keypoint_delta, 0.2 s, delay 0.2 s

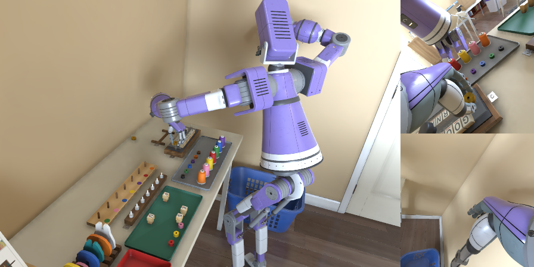R 421 452 1816, 0 100 0, -59 0 80, 96, tips 15 -12 123, 21 106 124, 4 106 125, -13 107 122. L -64 823 1375, 0 100 0, -89 0 45, 22, tips 17 -27 125, 24 -65 126, 6 -64 126, -10 -43 55. Base. Camera 893, 4 48 87, 100 -8 0

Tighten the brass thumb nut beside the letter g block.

R500500500 L500500500490501473511501526t500504500i500495500m500495500r500500502 B500500500
